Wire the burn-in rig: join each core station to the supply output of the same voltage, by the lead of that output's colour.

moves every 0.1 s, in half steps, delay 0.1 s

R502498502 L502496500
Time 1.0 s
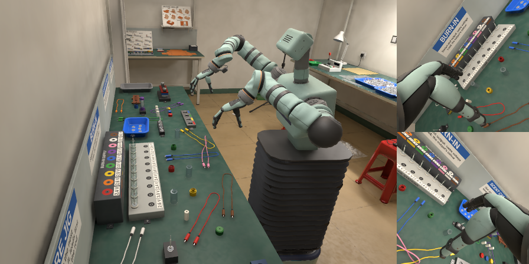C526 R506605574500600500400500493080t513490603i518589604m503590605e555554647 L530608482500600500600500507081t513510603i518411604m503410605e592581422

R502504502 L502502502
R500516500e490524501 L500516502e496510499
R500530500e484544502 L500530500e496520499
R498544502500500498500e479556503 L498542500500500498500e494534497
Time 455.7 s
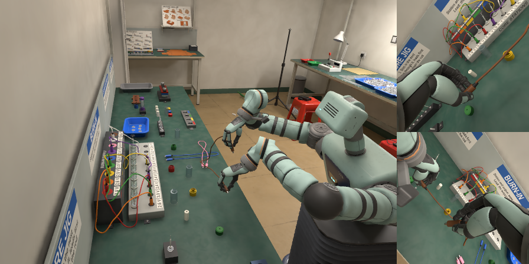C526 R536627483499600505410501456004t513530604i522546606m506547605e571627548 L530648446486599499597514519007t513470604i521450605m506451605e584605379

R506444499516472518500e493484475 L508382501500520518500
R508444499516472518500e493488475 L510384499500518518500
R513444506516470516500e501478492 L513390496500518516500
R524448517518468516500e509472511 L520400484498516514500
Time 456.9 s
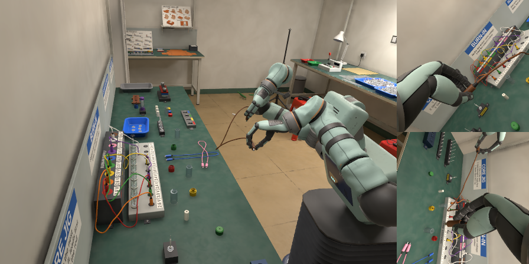C526 R553602502455586523453499412004t513530604i522546606m506547605e581615563 L546600430465594503593535495007t513470604i521451605m506451605e604593359

R504498502
L502498500
Rt504513496i496490496
R504496501
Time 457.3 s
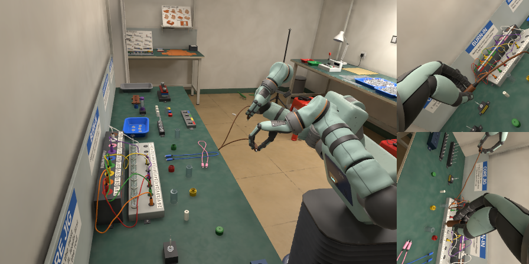C526 R554602502456587523454500411004t513530604i522546606m506547605e581615564 L546600429465594503594535495007t513470604i521451605m506451605e604593359

hold
hold
R502496502
hold
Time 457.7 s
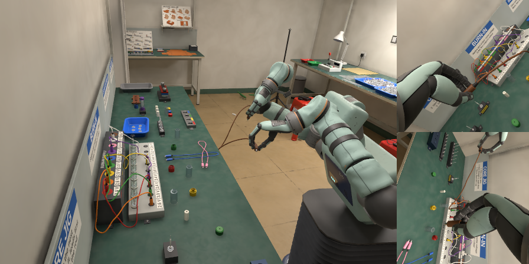C526 R554602503456587523454500411004t513529605i521546606m506547605e582615564 L547599429465594503594535495007t513470604i521451605m506451605e604593359

R504496501
hold
hold
Re505498507 Lt502484494m498509496
Re521484523
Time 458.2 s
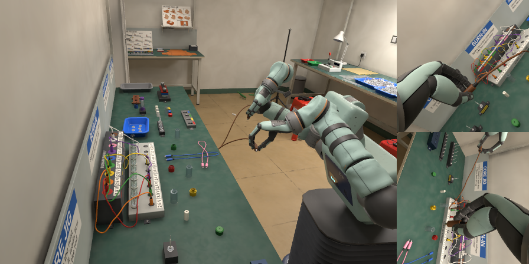C526 R554602503456587523454500411004t513529605i521546606m506547605e582614565 L547600429465594503594535495007t513470604i521451605m506451605e604593359

Re540468533 Le496504499
Re548460536
Re549456528
Re547460524
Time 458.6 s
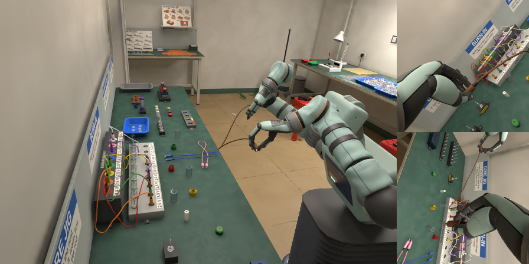C526 R554602503456587524453500411004t513529605i521546606m506547605e593605572 L547599429465594503594535495007t513470604i521450605m505451605e604593359

Re546462520
Re544464516
Re539466509
Re537468507
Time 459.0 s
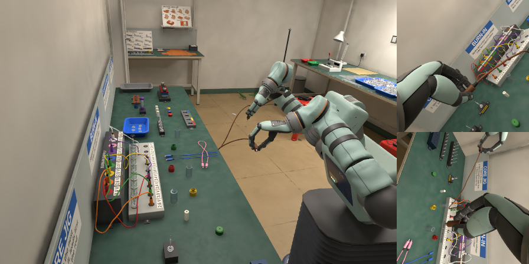C526 R554602503456587523454500411004t513529605i521546606m506547605e603596576 L546600429466594503594535495007t513470604i521450605m505451605e604594359

Re536468505
hold
hold
hold
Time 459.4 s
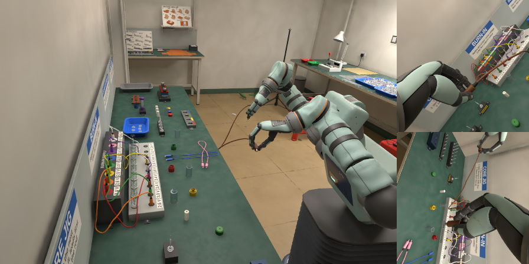C526 R554602503456587523454500411004t513529605i521546606m506547605e608592576 L547599429465594503594535495007t513470604i521450605m505451605e604593359

hold
hold
B500499501
Rt502513496i497490496 B502495503
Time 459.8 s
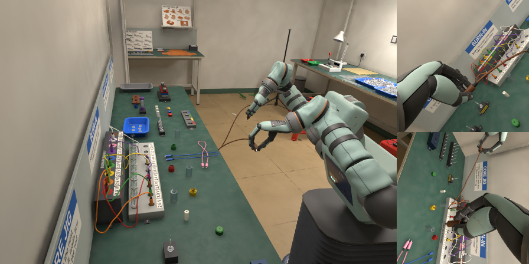C526 R554602503456587523454500411004t513529605i521546606m506547605e608592576 L546600429466594503594535495007t513470604i521450605m505451605e604593359

R502498500 B506488506
B509480511
B512473515
L501496508500500500500 B516466519
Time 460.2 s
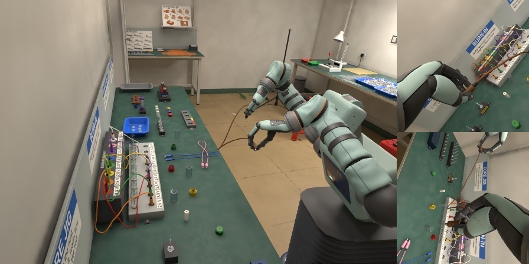C526 R550602505455587522456500410004t513529605i520546606m506547605e600592582 L544600431465594503594535498007t513470604i521450605m505451605e603593365

B519460522
B521454525
B524449528
B526445530
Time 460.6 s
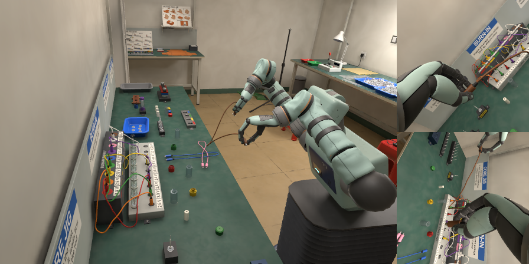C526 R538602514454587519462500407004t513529605i520546606m506547605e581592594 L537599439465594501594535504007t513470604i521450605m505451605e601593378

L500498502 B528442532
B529440533
Lt501484494i498508497 B529438534
B530438535
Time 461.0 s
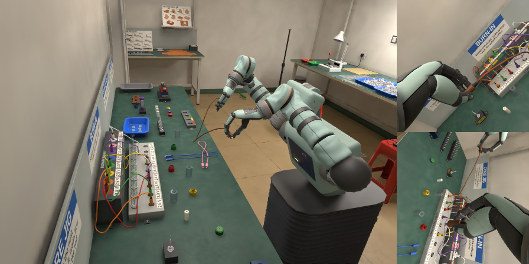C526 R519602525452587514472500404004t513529605i520546606m506547605e553592609 L526600450465594497593535514007t513470604i521450605m505451605e596594396

L504496502 B530438535
B529439533
B528442532
B526445530
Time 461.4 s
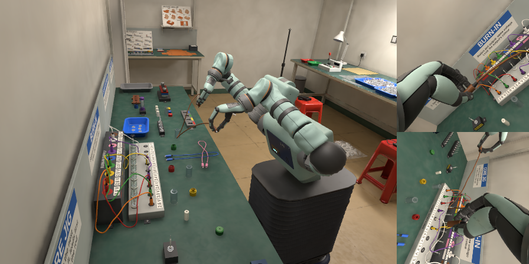C526 R498602533451587509482500402004t513529605i520546606m506547605e524592620 L513600460466594493591535523007t513470604i520450605m505451605e589593413

B524449528
B522454526
B519459523
B516465519
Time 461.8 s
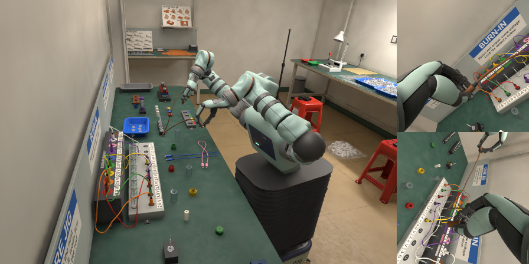C526 R481602539450587505491500400004t513529605i520546606m506547605e501592627 L503599467467594490589535531007t513470604i520450605m505451605e582593425

B513472516
B510479512
B506486507
B503494503
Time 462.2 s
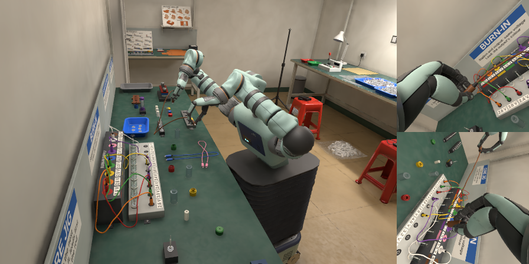C526 R472602541450587502495500400004t513529605i520546606m506547605e490592630 L497600470467594489587535535007t513470604i520450605m505451605e579593431

Lt500484494
hold
hold
hold
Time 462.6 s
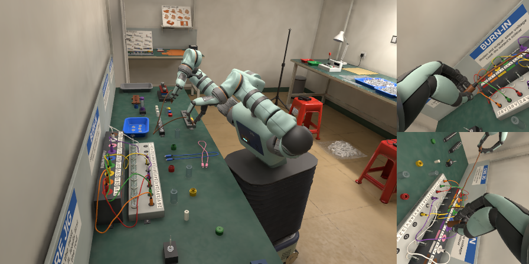C526 R472602540450587502495500400004t513529605i520546606m506547605e490592630 L497599470467594489587535535007t512470604i520450605m505451605e578593431

hold
hold
hold
Ri498491497
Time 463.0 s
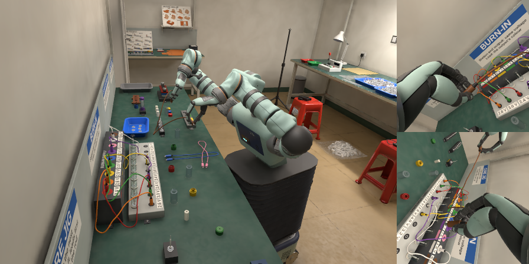C526 R472602541450587502495500400004t513529605i520546606m506547605e490592630 L496600470467594489587535535007t512470604i520450605m505451605e578593431

hold
R498498502 L500496502500500502500
R486506502 L492496501501498506500
R469516504 L482498502503498510500
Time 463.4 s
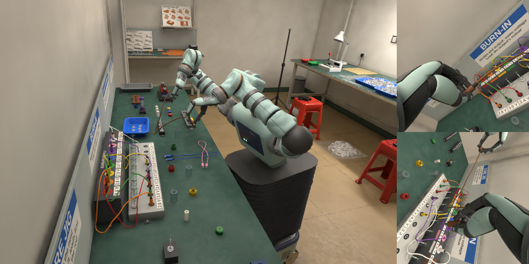C526 R471603541450587502495500400004t513530605i521547606m506547605e489593630 L496599470466593489586536535007t512470604i520450605m505451605e578594431

R445526507498500498500 L466498502504496517500
R424536508497502496500 L451498502503494523500
R412542509 L445498503505494527500
R410544511498500498500 L443498501506492529500
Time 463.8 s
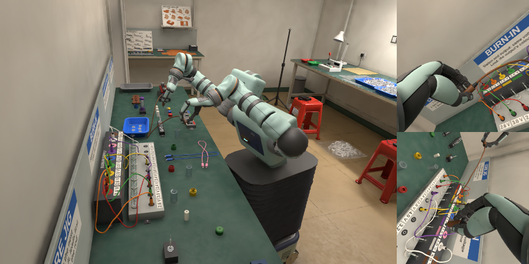C526 R457610542452588502495499400004t513530605i521547606m506547605e487599632 L487599470454588490580546540007t512470604i520450605m505451605e572597432

R412544511498500498500 L445498501504492531500
R412544511498502498500 L445498503504494531500
R412544511496502498500 L443498503504494529500
R410544509e480520481 L443498501504492529500
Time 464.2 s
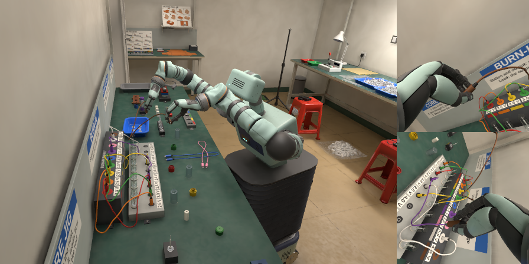C526 R437621544455589501494498400004t513530605i521547606m506547605e483604631 L473599471436576490565560546007t512470604i520451605m505451605e564602433

R410544509498500498500e477518473 L443498501506492529500
R412544509498502498500 L443498501506494531500
R412544509498502498500 L445500501504494531500
R412544507498502498500 L445500501504492529500
